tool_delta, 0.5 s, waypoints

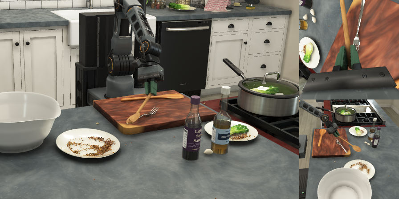R 36 597 1794, 6 80 -60, -90 30 31, 11. Camera 1638, 2 33 94, 100 -5 0

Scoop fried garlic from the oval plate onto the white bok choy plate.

R428419479510495475489
